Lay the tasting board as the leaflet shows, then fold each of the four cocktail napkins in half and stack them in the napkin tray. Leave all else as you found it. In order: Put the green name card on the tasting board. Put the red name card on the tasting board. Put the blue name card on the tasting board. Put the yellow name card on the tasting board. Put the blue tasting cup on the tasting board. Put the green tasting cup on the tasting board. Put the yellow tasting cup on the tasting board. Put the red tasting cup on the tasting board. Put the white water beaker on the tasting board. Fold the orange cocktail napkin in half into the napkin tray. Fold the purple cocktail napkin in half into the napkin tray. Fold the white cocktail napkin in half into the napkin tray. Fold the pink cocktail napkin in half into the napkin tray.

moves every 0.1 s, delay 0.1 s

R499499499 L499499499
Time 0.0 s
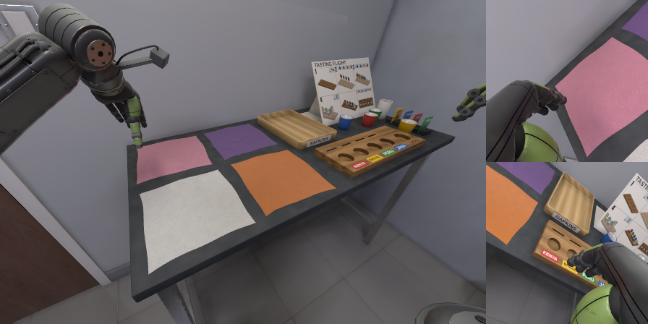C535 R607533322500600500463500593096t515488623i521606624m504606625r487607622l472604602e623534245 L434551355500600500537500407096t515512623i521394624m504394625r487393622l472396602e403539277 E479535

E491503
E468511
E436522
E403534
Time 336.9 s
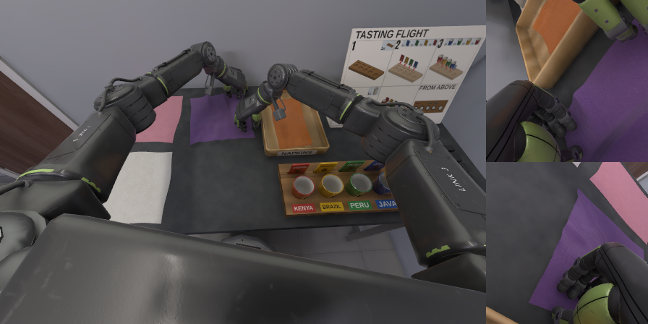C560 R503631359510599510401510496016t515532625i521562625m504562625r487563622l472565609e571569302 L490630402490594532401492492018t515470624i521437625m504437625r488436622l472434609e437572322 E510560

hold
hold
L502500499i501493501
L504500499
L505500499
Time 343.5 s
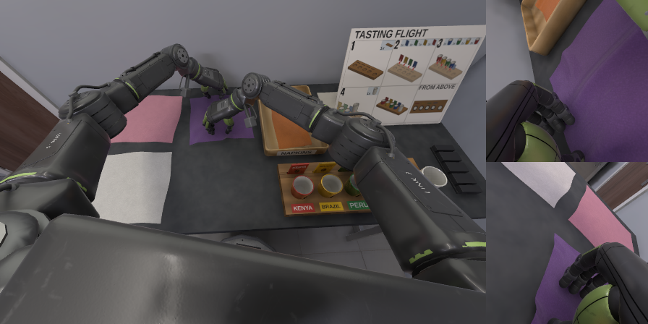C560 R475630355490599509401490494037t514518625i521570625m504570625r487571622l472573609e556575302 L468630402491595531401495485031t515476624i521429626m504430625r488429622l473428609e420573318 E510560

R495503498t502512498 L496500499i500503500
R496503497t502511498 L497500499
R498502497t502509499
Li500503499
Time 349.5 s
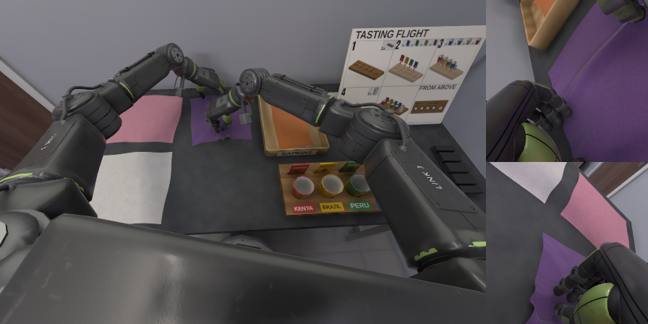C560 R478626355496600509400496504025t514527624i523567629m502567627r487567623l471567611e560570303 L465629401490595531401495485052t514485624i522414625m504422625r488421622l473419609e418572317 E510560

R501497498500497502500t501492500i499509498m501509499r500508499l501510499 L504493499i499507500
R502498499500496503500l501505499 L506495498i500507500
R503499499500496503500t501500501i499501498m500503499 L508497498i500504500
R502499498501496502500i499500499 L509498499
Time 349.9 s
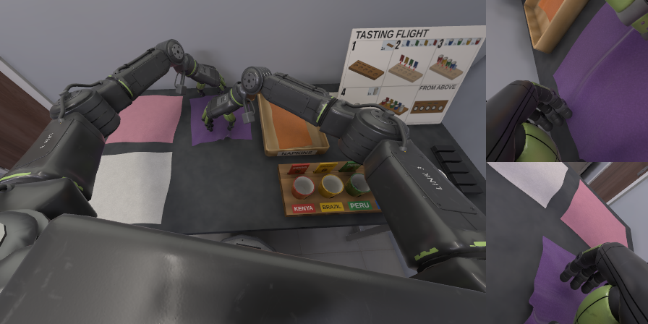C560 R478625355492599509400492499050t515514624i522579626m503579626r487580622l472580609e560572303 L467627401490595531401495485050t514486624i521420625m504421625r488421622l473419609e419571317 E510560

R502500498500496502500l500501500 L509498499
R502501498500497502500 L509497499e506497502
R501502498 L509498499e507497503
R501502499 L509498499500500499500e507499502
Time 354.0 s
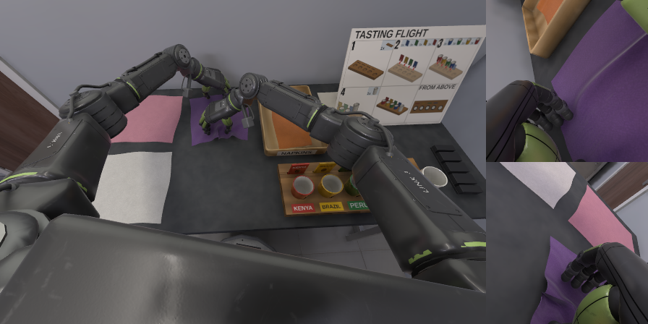C560 R474630355490599509401491494047t514517624i521579625m503579625r487580622l472582609e555575302 L471630402492595531401496485049t514486624i521422626m504421625r488421622l473419609e421573318 E510560

hold
Li500502499
hold
R500501498499500500500t501503500i500499500m501499500r500498500l500499500
R500500499
R501499500500500499500t501503500r500494500l500494500
R502499499t501514498i500493499m500497500
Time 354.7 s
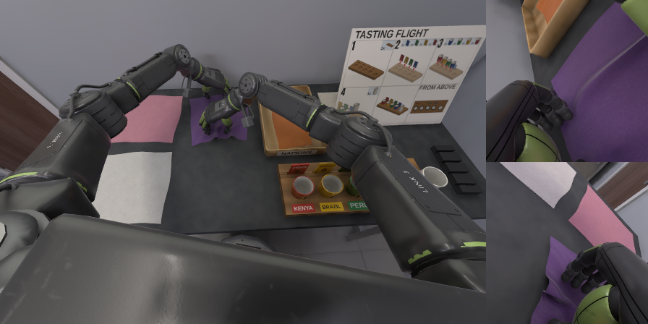C560 R475630355491599509401491494046t515517624i521578625m504578625r487578622l472581609e554575302 L471631402492595531401496485049t514486624i521422625m504421625r488421622l473419609e421573318 E510560

R503500499500501498500t502524495i500488498m500494499 Li500502501
R503501499500502496500t499499500i500498500m500497500e498493502
R502501499501502496500t500502500i500497500m500498500r500496500l500496500 Li500501501
R501500498500501496500t499487503i500503501r500500499l501500500 Li500501500
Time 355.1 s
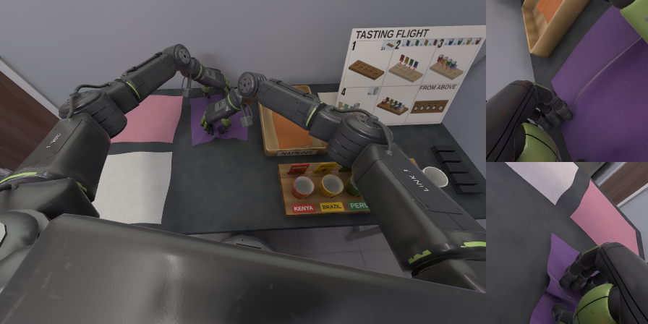C560 R476631356496600509400496496028t516530623i521571625m504574625r487574622l472575609e555572303 L471630402492595531401496485049t514486624i521422626m504421625r488421622l473419609e421572318 E510560

R501500498500500497500t500496501m500501500r500496500l500496500
Rt500503500i500498500m500499500 Li500501500
R501501499500501499500t501514496i500494499m500496499
Rt502524492i500488497m500493498
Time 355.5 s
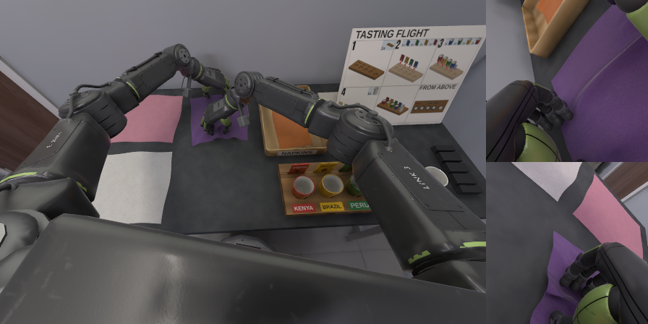C560 R476631355499600509400499497029t515528624i521571625m504574625r487569622l472571609e554572303 L471630402492595531401496485049t514486624i521422626m504421625r488421622l473419609e421572318 E510560

R502501499500501500500t503530487i500482495m500490498r500498500l500498500
R502500499500502500500t502520491r500497500l500497500 Li500500499
Rt501511496i499491498m500494499r500496500l500496500
R500499499501501500500t501506498i499491498m500497500r500496500l500496500
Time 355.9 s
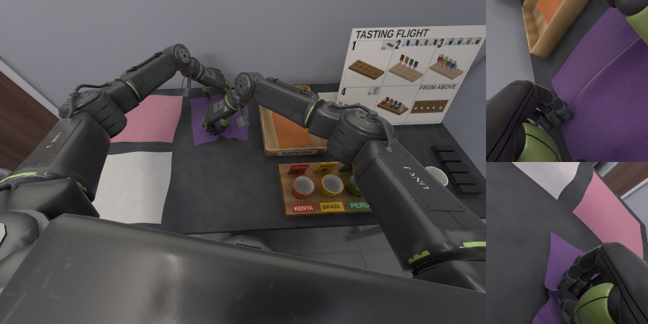C560 R476631355500600509400500499000t517550617i521561623m504563623r487567622l472569609e554572303 L471630402492595531401496485049t514486624i521422625m504421625r488421622l473419609e421573318 E510560

R500499499501502500500t500504499i499492498r500496500l501496500
R501500499500502500500t500501501i500494499m500500501r500496500l501496500 Li500500501
R501500499500502500500t500501501m500500501
R501500499500503500500t500500501r500498500l500498500
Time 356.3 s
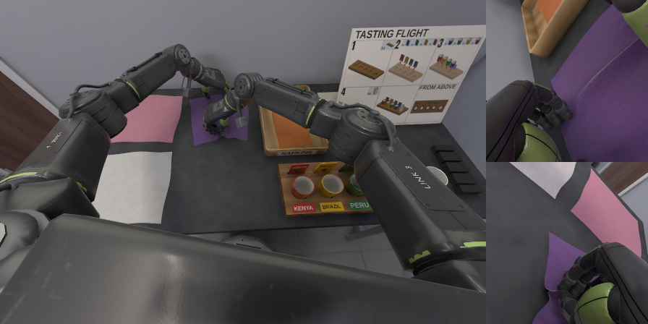C560 R476631356500600509400500501000t516549618i521561624m504562623r487562622l473564609e555571303 L471630402491595531401496485049t514486624i521422625m504421625r488421622l473419609e421573318 E510560

Rt501507498i500491498m500497500r500498500l500498500
R501500499500501500500t501506498
R501500499500501500500r500498500l500498500 Li501499500
Rt500503499i499493498r500498500l500498500
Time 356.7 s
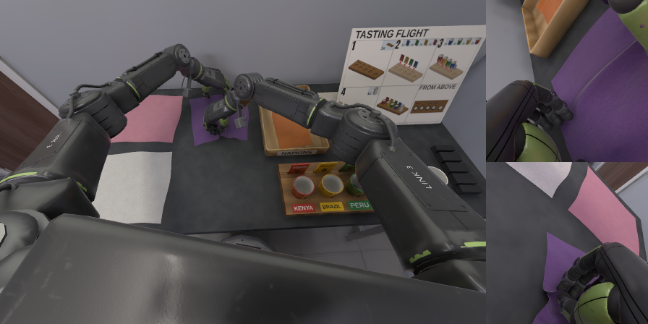C560 R476631356500600509400500504000t516548620i521560625m504560624r487560622l473561609e555571303 L471630402492595531401496485049t514486624i521422625m504421625r488421622l473419609e421573318 E510560

Rt500499501i499495499m500500501r500498500l500498500
Rt500500501
Rt502512495i499489496m500496499r500499500l500499500
Rt504525486i499481492m500492496r500498500l500499500
Rt504526484m500492496l500498500
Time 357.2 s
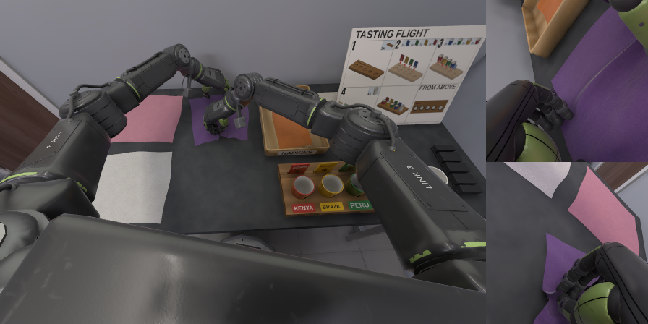C560 R476631355500600509400500504000t516548620i521559625m504557624r487557622l473559609e555571303 L471630402492595531401496485050t514486624i521422625m504421625r488421622l473419609e421573318 E510560

Ri499480491m500493497 Li500499500
Rt504525485r500499500
hold
Rr500499500l500499500 Li500499501
Ri500479491
Rm501493497
Li500498500
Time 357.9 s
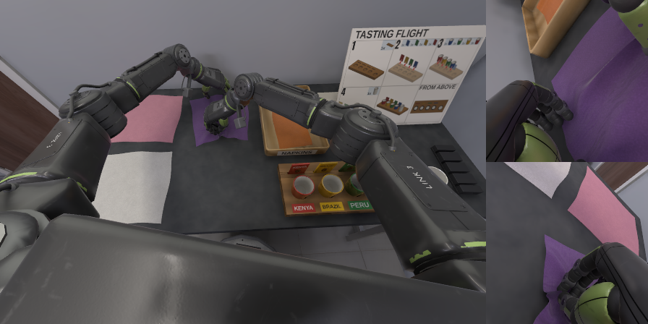C560 R476631356500600509400500504000t516549620i521559625m504556623r487555622l472556609e555571303 L471630402492595531401496485049t514486624i521422626m504421625r488421622l473419609e421572318 E510560

Rt504525484r500499500
R502500498
R502498498
R501496498t504525485
R501494499
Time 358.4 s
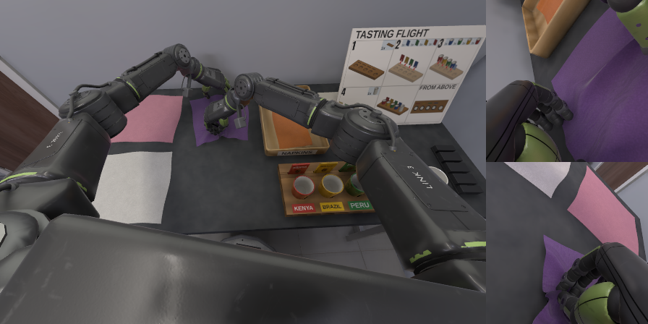C560 R476631355500600509400500504000t516549620i522559625m504556623r487554622l472556609e556571303 L471630402492595531401496485049t514486624i521422626m504421625r488421622l473419609e421572318 E510560

R501493499
R501493499i498478491 Li500497500
R500494499
R500494499l500499500
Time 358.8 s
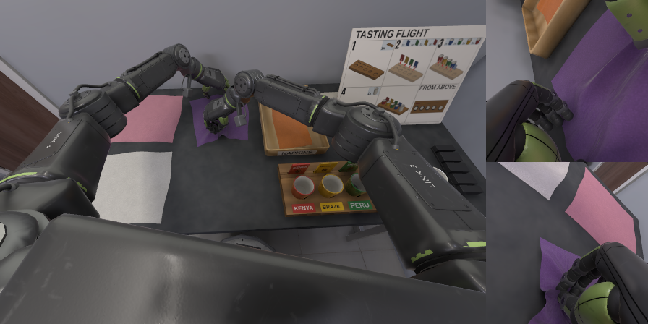C560 R476628356500600509400500504000t515550620i520560625m504556623r487554622l472556609e556570304 L471630402492595531401496485049t514486624i521422625m504421625r488421622l473419609e421572318 E510560

R500494498t505526484m500493497
R501494499r500499500
R501495499
Ri501477490m501493497
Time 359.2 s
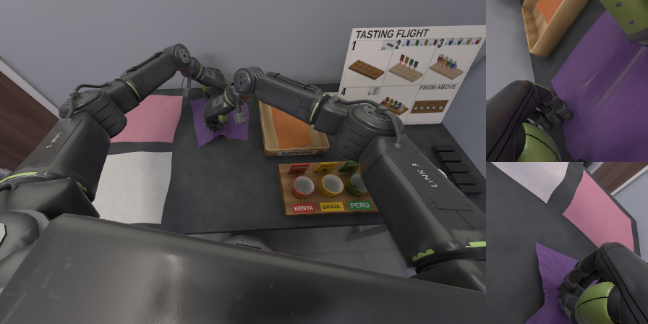C560 R476626356500600509400500504000t515550620i518560625m503556623r487554622l472555609e557569304 L471630402492595531401496485050t514486624i521421625m504421625r488421622l473419609e421572318 E510560

R501498499
hold
Ri492481492m501492497l500499500
Ri490484493r500499500
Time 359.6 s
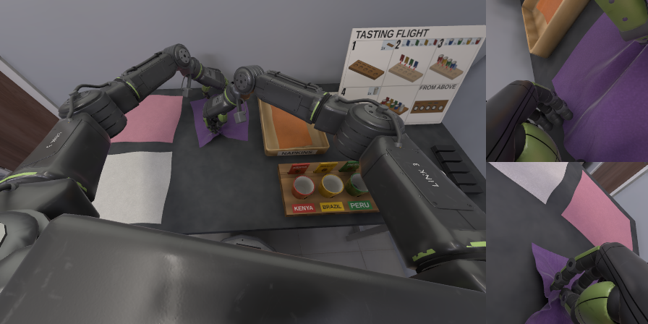C560 R476626356500600509400500504000t516554618i530554624m504556624r487553622l472555609e557569304 L471630402492595531401496485050t514486624i521421625m504421625r488421622l473419609e421572318 E510560

Rt504521487
Ri493482491
Rt505521487i497478490
hold
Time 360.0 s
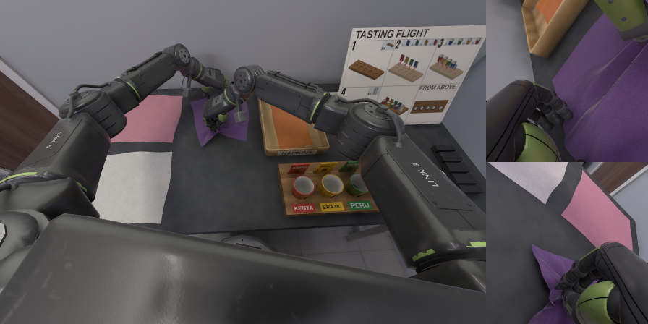C560 R476626356500600509400500504000t514555618i522558626m503557624r487553622l472554609e557569304 L471630402492595531401496485050t514486624i521421625m504421625r488421622l473419609e421572318 E510560

hold
hold
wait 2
R501497499
R501495498
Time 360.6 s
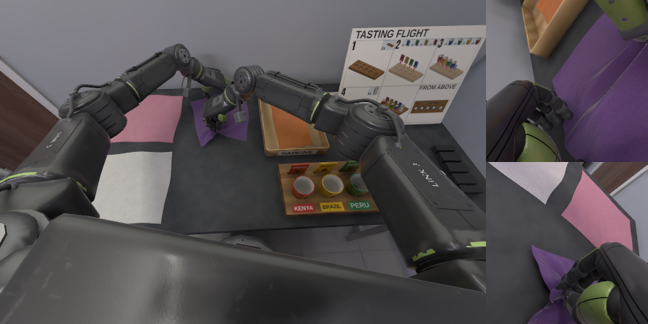C560 R476626355500600509400500504000t514555618i521559626m503557625r487553622l472554609e557569304 L471630402492595531401496485050t514486624i521421625m504421625r488421622l473419609e421572318 E510560

R501493498
R501492499
R501492499
R500492498
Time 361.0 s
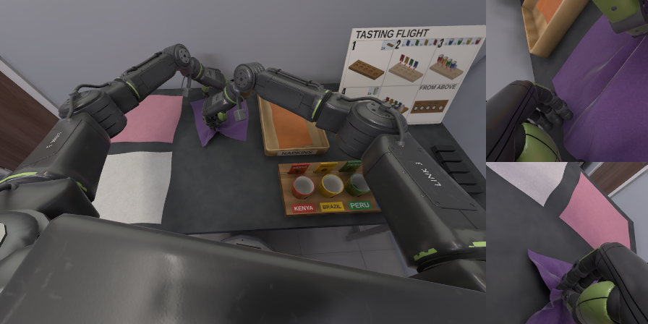C560 R476623355500600509400500505000t514555618i521559626m503557625r487553622l472554609e557567304 L471630402492595531401496485050t514486624i521421625m504421625r488421622l473419609e421572318 E510560

R500492499
R501492499 Li501497500
R501492499
R501492499
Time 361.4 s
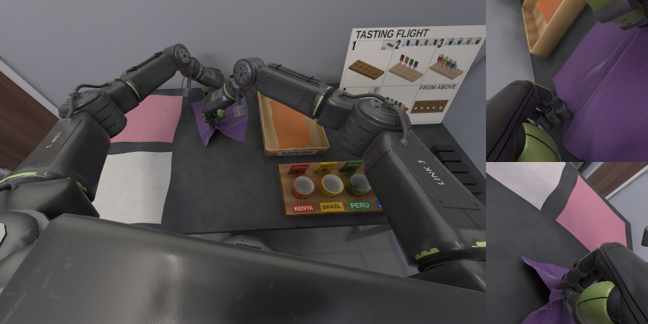C560 R476620355500600509400500504000t514555618i521559626m503557625r487553622l472554609e558566304 L471630402492595531401496485050t514486624i521421625m504421625r488421622l473419609e421572318 E510560

R501492499
R501493498
R501495498 Li500497500
R501496499
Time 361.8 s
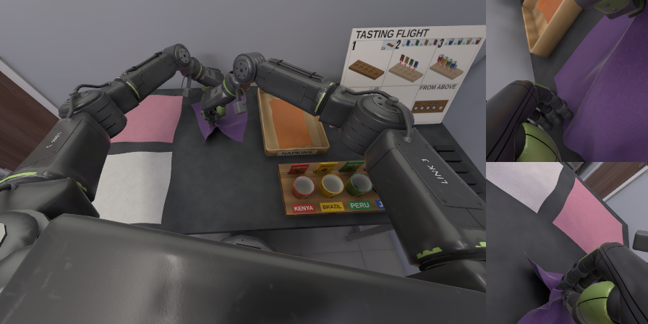C560 R476618355500600509400500504000t514555618i521559626m503557625r487553622l472554609e558565305 L471630402491595531401496485050t514486624i521421625m504421625r488421622l473419609e421572318 E510560

hold
hold
Li500498501
hold
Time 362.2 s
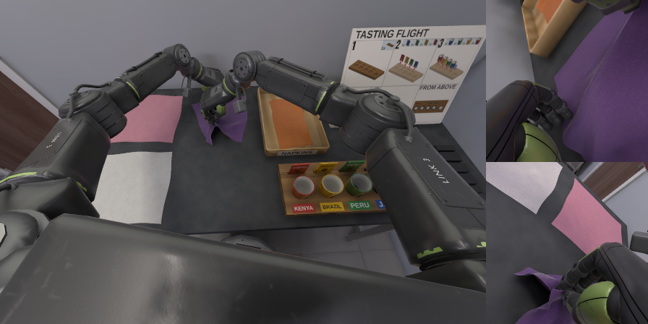C560 R476617355500600509400500504000t514555618i521559626m503557625r487553622l472554609e558564305 L471630402491595531401496485050t514486624i521421625m504421625r488421622l473419609e421572318 E510560

hold
hold
L501499498
L501497498t501499500i500499500r500504500l500504500
L502496498r500501500l499500500
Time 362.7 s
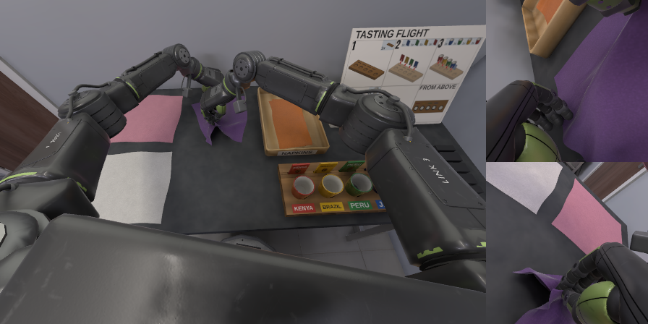C560 R476617355500600509400500504000t514555618i521559626m503557625r487553622l472554609e558564305 L471630401491595531401496485050t515486624i521421626m504421625r488421622l473420609e421572318 E510560

L502494498l500499500
L503495497500498499500t500499500i500501500l500498500
L504497496500497498500
L504499495499497497500
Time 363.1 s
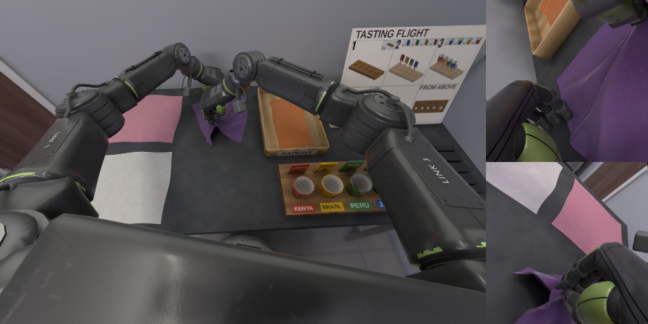C560 R476617355500600509400500504000t514555618i521559626m503557625r487553622l472554609e558564305 L472629401492595531402497482049t515485624i521421626m504421625r488422622l473419609e420572317 E510560

L503499495499496497500t500499500r500501500l500501500
L504499495499496498500t500494500i500503500m500501500r500504500l500505500
L504500495499497498500t500499500i500501500m500500501r500502500l500502500
L503501496500498498500i500501500m500501500r500499500l500499500
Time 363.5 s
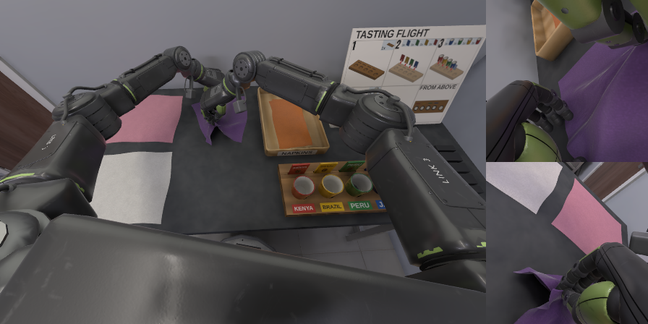C560 R476617355500600509400500504000t514555618i521559626m503557625r487553622l472554609e558564305 L473630399494596529403501477044t515481624i521423626m504422625r488424622l472423609e418573316 E510560

L501501498m500501500r500498500
L500501499500500499500
hold
L501500498
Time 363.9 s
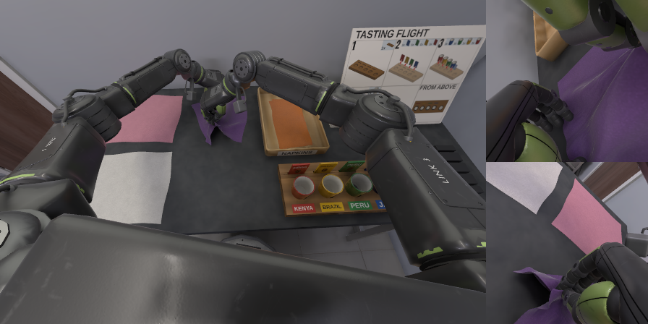C560 R476617355500600509400500504000t514555618i521559626m503557625r487553622l472554609e558564305 L473631399496596529403502477046t515483624i521423626m504423625r487423622l472420609e418574316 E510560

hold
hold
hold
Lt500498500i500502500m500502500r500502500l500501500
Lt501491499i500505499r500506500l500507500
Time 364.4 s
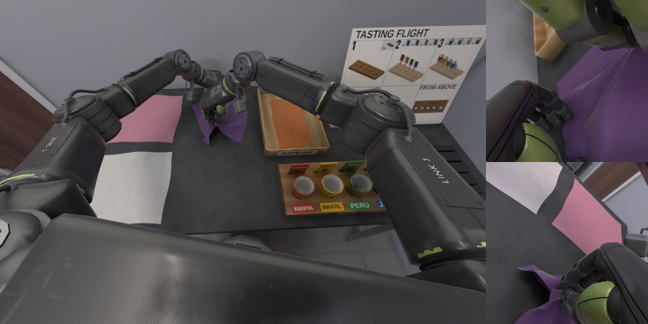C560 R476617355500600509400500504000t514555618i521559626m503557625r487553622l472554609e558564305 L473631399496596529403503477046t515483624i521423626m504423625r487423622l472420609e418574316 E510560

L501499498501499499500t502477495i500513497m500506498r500506500
Lt503464488i500520495m500510497r500505500l500506500
L500498499500499500500t503466486i499520495m500512497r500505500l500504500
L501497499500499500500t502480492m500510499r500506500l500505500
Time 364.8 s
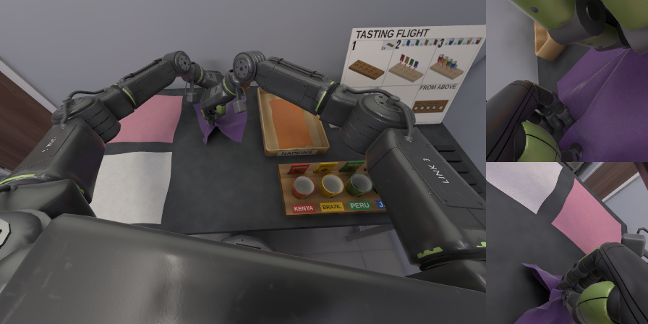C560 R476617355500600509400500504000t514555618i521559626m503557625r487553622l472554609e558564305 L473631399496596529403504476005t517455617i521440622m504431623r488429622l472428609e417574316 E510560

L501498499500499500500t501495499i500508499r500507500l500507500
L501499498500498500500t500501502i500506499m500502501r500507500l500507500
Lt500505504i500505500r500506500l500506500
L500498499501498499500t499506504i500504500m500500501r500504500l500504500
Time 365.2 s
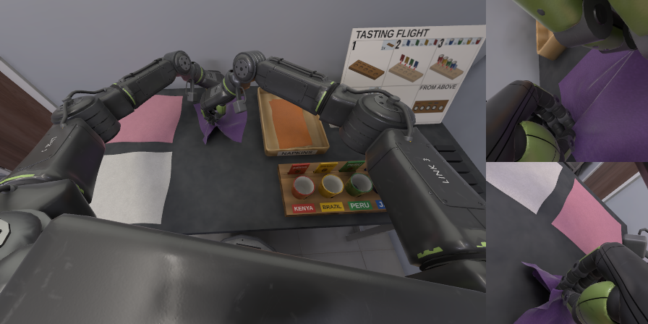C560 R476617355500600509400500504000t514555618i521559626m503557625r487553622l472554609e558564305 L474631399496596529404504473000t517452617i521440624m504438623r488438622l472435609e417574315 E510560

L500498499t499508504i500501500m500499501r500501500l500501500
L501499498500498500500t499510504i500498501r500498500l500498500
L501498498500498500500t499512503i500495501m500499501r500497500l501497500
L501498499500498499500t500502502i500501501m500503501r500506500l501506500
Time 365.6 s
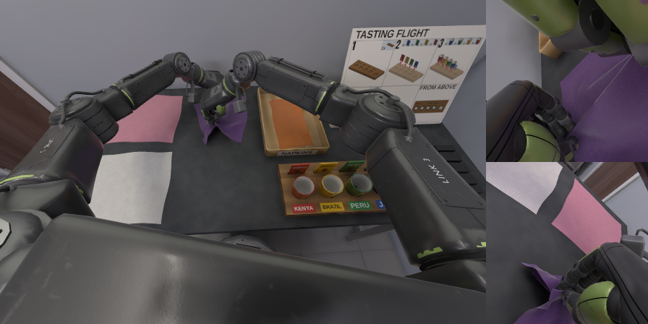C560 R476617355500600509400500504000t514555618i521559626m503557625r487553622l472554609e558564305 L474631399496596529404505471008t515462623i521441624m504438624r488439622l472437610e416575315 E510560

L501498499500498499500t500498501r500506500l500506500
L501499498501498500500m500504500r500506500l500506500
L500499498t500496500i500504500m500505500r500506500l500506500
Lt500496500i500504500r500506500l500506500
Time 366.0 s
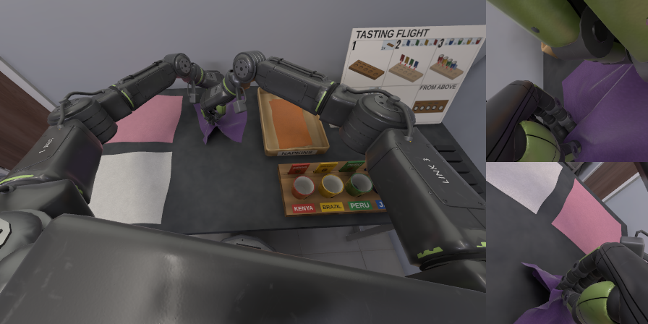C560 R476617355500600509400500504000t514555618i521559626m503557625r487553622l472554609e558564305 L474631399496595530405506468006t515463624i521442625m504441625r487444622l472442610e415575315 E510560

Lt500496500i500505500m500504500r500506499l500506499
Lt500496500i500505500m500505500r500505499l500505499
Lt500495500i500506500m500505500
Lt500494500i500507499m500505500r500502500
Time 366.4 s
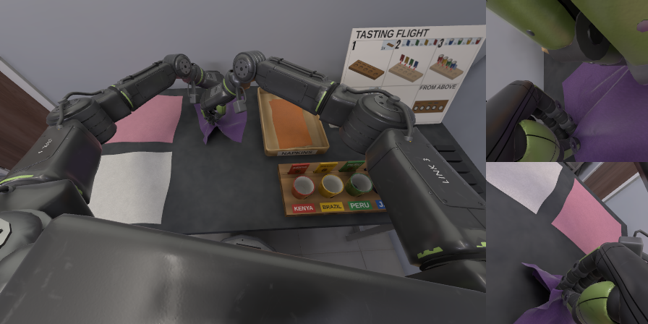C560 R476617355500600509400500504000t514555618i521559626m503557625r487553622l472554609e558564305 L473630399496595530405506468000t515460625i521445626m504446626r487452621l472450609e415575315 E510560

Lt500493499i500508498m500506499
Lt500490496i500508497m500504498
Lt502472489i498518493m501510495
Lt504458479i497525488m502513493
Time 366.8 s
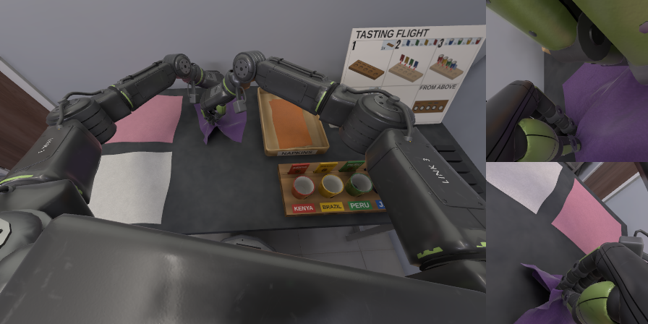C560 R476617355500600509400500504000t514555618i521559626m503557625r487553622l472554609e558564305 L473630399496595530405506468000t516460626i522447626m503449626r487453621l472451609e415575315 E510560

Lt505454475i496528486m502513493
hold
L501500499500500500500m499513493
Lm503510495
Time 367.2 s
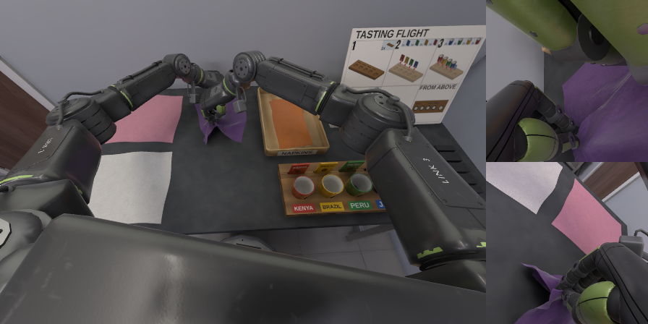C560 R476617356500600509400500504000t514555618i521559626m503557625r487554622l472554609e558564305 L473630399496595530405506468000t514456625i522446627m502452625r487453621l472451609e415575315 E510560

hold
Lm501511494
hold
hold
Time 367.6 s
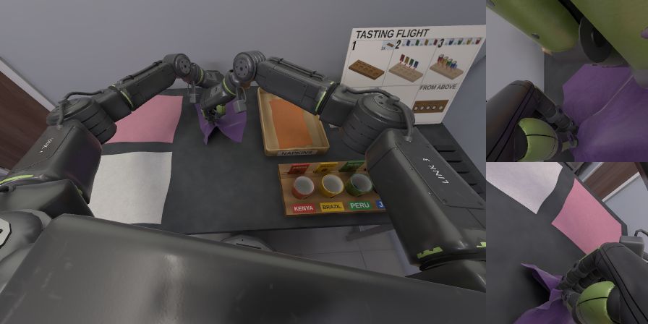C560 R476617355500600509400500504000t514555618i521559626m503557625r487554623l472554609e558564305 L473630399496595530405506468000t515455625i523447627m506450626r487453621l472451609e415575315 E510560

Li495528486
hold
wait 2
L501499498500501500500
L501498498500502501500
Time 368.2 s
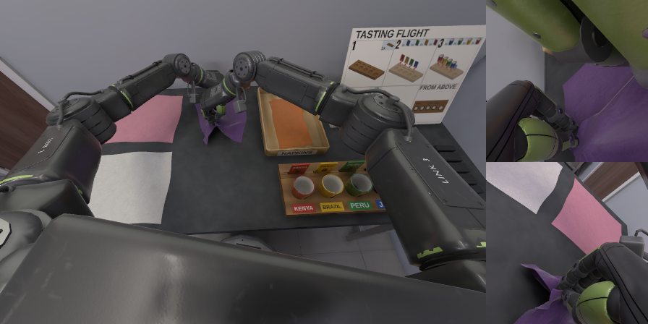C560 R476617355500600509400500504000t514555618i521559626m503557625r487554623l472554609e558564305 L473630399496595530405506468000t515455625i523447627m507450626r487453621l472451609e415575315 E510560

L501496499500503501500
L501495499500504501500
L501494499501504502500
L501494499501504502500t504465482i495524489m498511494
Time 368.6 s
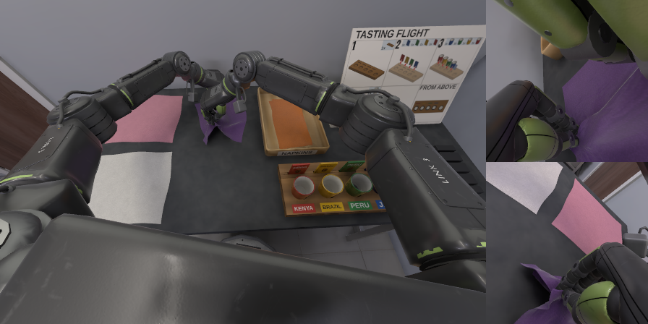C560 R476617355500600509400500504000t514555618i521559626m503557625r487554623l472554609e558564305 L473629399496595530404504473000t515455625i523447627m507450626r487453621l472451609e416574315 E510560

L501494498501504502500t503473488i496520492m497509495
L500494498501504501500t502479492i496516494m497507497
L500494499500504501500
L501494499500504502500m501507497
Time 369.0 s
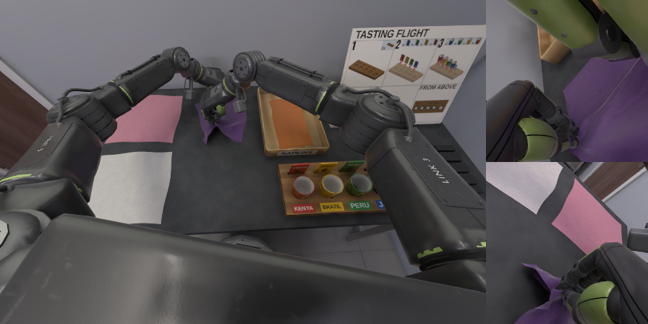C560 R476617355500600509400500504000t514555618i521559626m503557625r487553622l472554609e558564305 L473627399496595531402502479000t513456625i521447626m504450626r487453621l472451609e416573316 E510560

L502494498501503502500i499517493
L501495498501503501500
L500496499t503477491
L501497499500501501500i493512495
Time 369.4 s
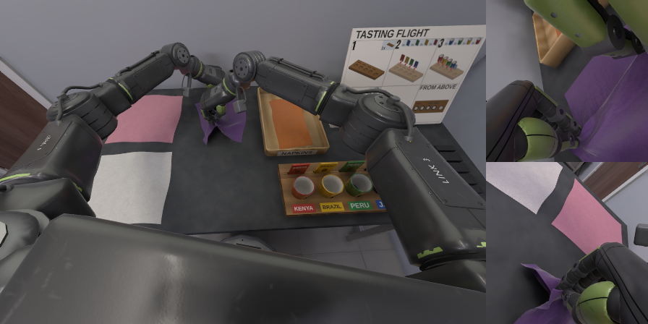C560 R476617355500600509400500504000t514555618i521559626m503557625r487553622l472554609e558564305 L473626399495595532401501484000t515457625i527451625m504449627r487453621l472451609e417572316 E510560

L501498498500501501500e503496503
L501498498
hold
hold
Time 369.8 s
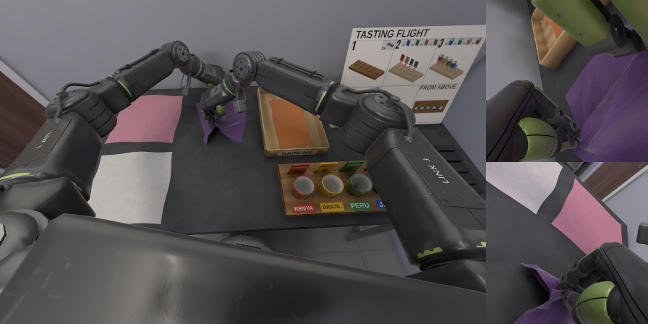C560 R476617355500600509400500504000t514555618i521559626m503557625r487553622l472554609e558564305 L473625399495595532401500485000t514456625i524450626m504450627r487453621l472451609e417571317 E510560

R502495498500499500500 L501494499500501500500
R503491498499498500500 L501490498500502500500
R503488498499497500500e497491502 L501485498500504500500
R504486498 L500482498500505500500
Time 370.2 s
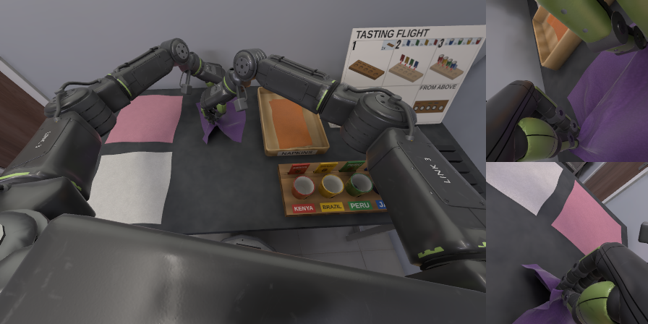C560 R476615355500600508400500502000t514555618i521558626m503557625r487553622l472554609e558562305 L473623399496595532401500487000t514456625i524450626m504450627r487453621l472451609e417569317 E510560

R504484499500499500500 L501481497500505500500
R504484498 L501482497500505500500
R504484498 L502481498
R504484498 L502481498500501500500
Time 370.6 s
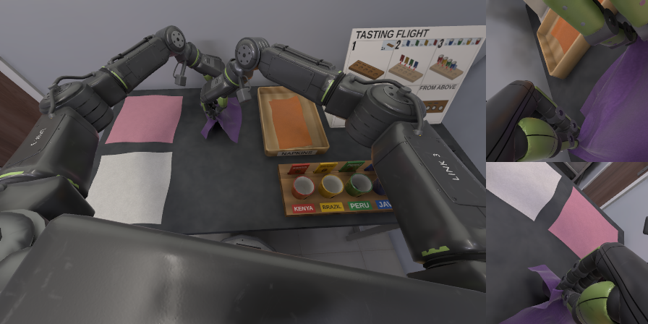C560 R478609355500600508400500501000t514555618i521558626m503557625r487553622l472554609e560559305 L474615398498595532400500495000t514456625i524451625m504450627r487453621l472451609e417567318 E510560

R503484498 L502482498
R503484498 L503481498
R505486497 L504482498
R507488497 L504482498
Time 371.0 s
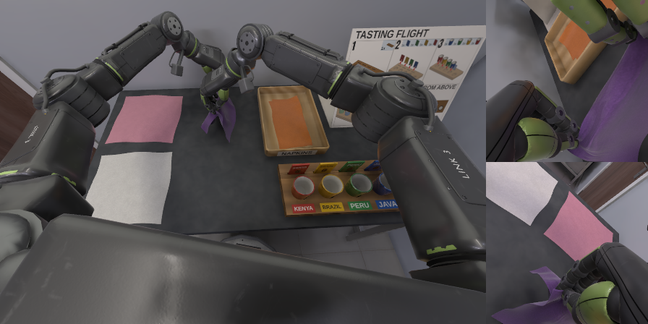C560 R479603355500600508400500501000t514555618i521558626m503557625r487553622l472554609e562556305 L475607398498595532400500495000t514456625i524451625m504450627r487453621l472451609e416563318 E510560

R508489497 L504482498
R508491496499499500500 L505483498
R510493495 L507486496
R512495495499499500500 L509489495501500500500
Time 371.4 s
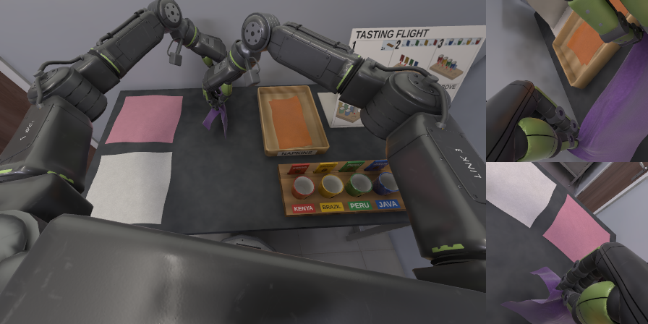C560 R482599354500600507400500500000t514555618i521558626m503557625r487553622l472554609e565555305 L476600398498595532400500495000t514456625i524451625m504450627r487453621l472451609e417561319 E510560

R513496494499499500500 L511492494502500500500
R514498493498499500500 L513494494503500500500e500495501
R514499493 L515496493503500500500e501497501
R514499493499499500500 L516497492503500500500
